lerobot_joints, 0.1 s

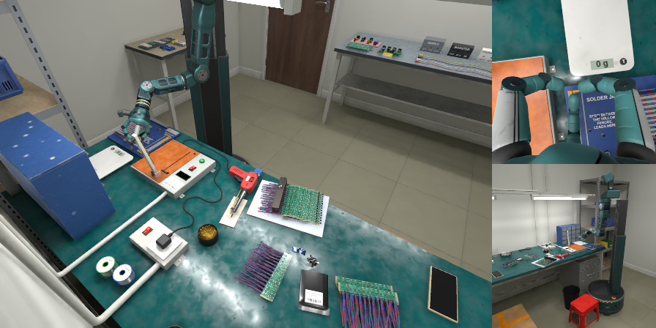R joints 66 5 89 52 -59 83, 350 -386 847, 30 -43 -85, -95 -16 -25, 21, tips 0 -25 137, 14 8 137, -14 8 137. Torso joints 748. Base. Camera 1396 -67 1560, -74 14 -66, 19 98 0
{"j1.pos": 65.8, "j2.pos": 4.7, "j3.pos": 88.9, "j4.pos": 52.2, "j5.pos": -58.9, "j6.pos": 83.5, "grip.pos": 14, "thumb_x.pos": 0.0, "thumb_y.pos": -24.7, "thumb_z.pos": 136.7, "index_x.pos": 13.7, "index_y.pos": 7.9, "index_z.pos": 136.9, "middle_x.pos": -13.8, "middle_y.pos": 7.9, "middle_z.pos": 136.8, "t1.pos": 747.7, "forward.pos": 0.0, "left.pos": 0.0, "turn_left.pos": 0.0}

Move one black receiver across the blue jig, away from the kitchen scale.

{"j1.pos": 65.8, "j2.pos": 4.9, "j3.pos": 89.0, "j4.pos": 51.5, "j5.pos": -59.6, "j6.pos": 84.6, "grip.pos": 10, "thumb_x.pos": 0.0, "thumb_y.pos": -17.7, "thumb_z.pos": 136.7, "index_x.pos": 12.6, "index_y.pos": 7.2, "index_z.pos": 136.8, "middle_x.pos": -12.6, "middle_y.pos": 7.1, "middle_z.pos": 136.7, "t1.pos": 747.7, "forward.pos": -0.3, "left.pos": 0.0, "turn_left.pos": 0.0}
